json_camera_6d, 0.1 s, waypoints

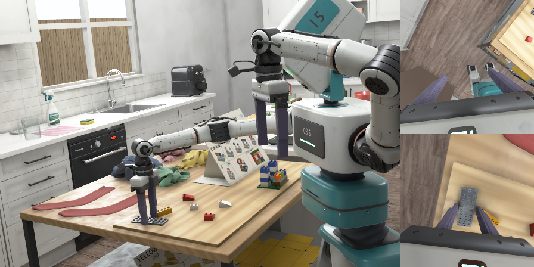R -184 304 1718, 8 98 20, 40 -21 89, 56. L 180 31 1192, 8 98 20, -22 -18 96, 128. Base. Camera 657, -8 -98 -20
{"right": {"position": [-0.184, 0.304, 1.718], "rotation": [-0.913, -0.008, 0.408, 0.400, -0.215, 0.891], "gripper": 0.056}, "left": {"position": [0.180, 0.031, 1.192], "rotation": [-0.973, 0.122, -0.196, -0.216, -0.181, 0.959], "gripper": 0.128}, "base": [0.000, 0.000, 0.000]}

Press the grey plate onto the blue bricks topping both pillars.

{"right": {"position": [-0.184, 0.305, 1.717], "rotation": [-0.912, -0.009, 0.411, 0.402, -0.224, 0.888], "gripper": 0.056}, "left": {"position": [0.180, 0.031, 1.191], "rotation": [-0.973, 0.122, -0.196, -0.216, -0.181, 0.959], "gripper": 0.128}, "base": [0.000, 0.000, 0.000]}
